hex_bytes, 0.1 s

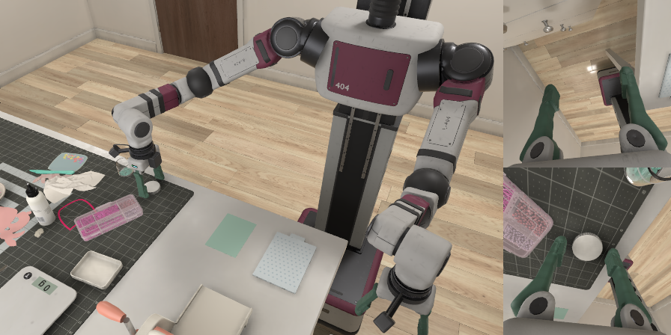R -295 778 799, 1 100 0, 39 -1 92, 66. L 260 697 346, 0 100 0, -89 0 45, 100. Camera 1563, 0 67 74, 100 0 0

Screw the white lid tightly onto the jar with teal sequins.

7FB7FB80880080080056F800800800800800800000
